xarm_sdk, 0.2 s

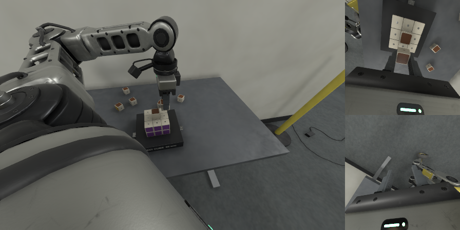R 339 -325 1011, 0 0 -100, -94 -34 0, 51. L 299 303 971, -3 2 -100, 55 83 0, 30. Base. Head 46 47. Camera 96 57 1248, 48 49 -73, 72 -70 0
right.set_servo_cartesian([339.3, -325.0, 1011.1, -180.0, -0.2, -69.9])
right.set_gripper_position(390)
left.set_servo_cartesian([298.7, 302.6, 971.4, 180.0, -1.9, 146.3])
left.set_gripper_position(234)
base.move(0.0, 0.0, 0.0)
head.move(45.7, 47.0)

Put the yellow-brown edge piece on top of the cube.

right.set_servo_cartesian([339.2, -325.0, 1011.1, -180.0, -0.2, -69.9])
left.set_servo_cartesian([297.1, 304.1, 957.4, 180.1, -1.4, 146.3])
left.set_gripper_position(157)
